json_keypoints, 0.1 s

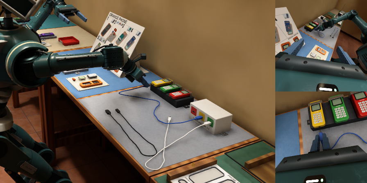R 611 -167 57, 67 -2 -74, -1 -100 2, 11. L 427 243 298, 28 -89 -37, -94 -33 8, 110. Base. Camera -308 -1578 782, 48 77 -41, 86 -51 3
{"right": {"points": [530.0, -164.4, 146.3, 610.9, -151.6, 57.2, 610.4, -182.5, 57.7]}, "left": {"points": [393.1, 349.7, 341.9, 365.8, 221.6, 303.3, 488.0, 264.9, 292.6]}, "base": [0.0, 0.0, 0.000]}

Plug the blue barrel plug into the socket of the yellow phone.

{"right": {"points": [534.2, -164.2, 145.3, 614.9, -157.1, 56.3, 614.6, -177.1, 56.6]}, "left": {"points": [393.2, 349.7, 341.8, 366.0, 221.6, 303.2, 488.1, 264.9, 292.5]}}
